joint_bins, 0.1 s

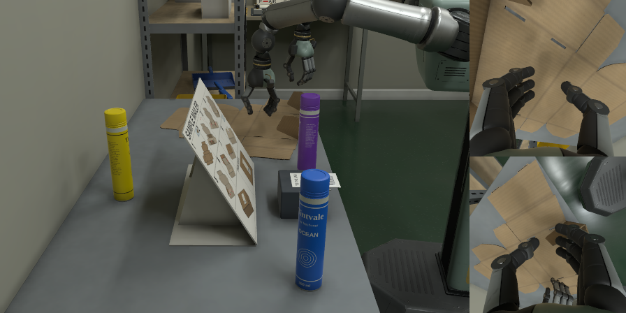R joints 121 30 -119 108 -70 17 10, 527 -160 131, 7 -1 -100, -90 42 -7, 26, tips 0 -23 145, 23 21 147, 0 21 147, -23 21 147. L joints 106 7 -118 69 -70 22 -2, 634 60 76, 4 0 -100, 90 43 4, 43, tips 0 32 145, 23 -30 146, 0 -29 146, -23 -29 146. Torso joints 653. Base. Camera 378 1672 624, 19 -89 -40, -98 -20 -1

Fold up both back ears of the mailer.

121 125 126 101 128 143 136 44 128 123 130 128 129 129 128 129 129 128 128 129 125 137 131 119 126 134 139 45 128 125 128 128 131 128 128 131 128 128 130 128 128 128 128 128
